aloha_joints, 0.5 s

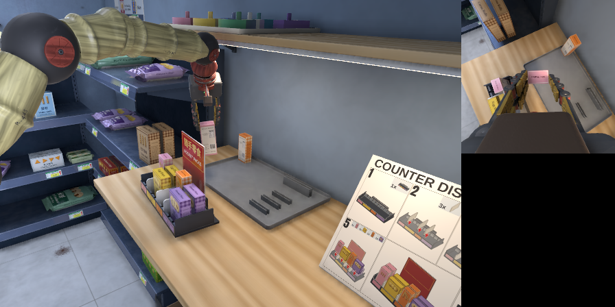R joints -13 16 18 65 20 57 -53, 747 250 243, 33 37 -87, 84 -54 9, 48. Torso joints 42. Base. Camera 102 -551 565, 63 67 -39, 73 -68 2
[-0.228, 0.277, 0.316, 1.136, 0.353, 0.998, -0.927, 0.37, 0.042, 0.000, 0.000, 0.000]

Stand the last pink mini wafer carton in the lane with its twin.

[-0.284, 0.348, 0.252, 1.023, 0.436, 1.361, -1.455, 0.31, 0.042, 0.000, 0.000, 0.000]
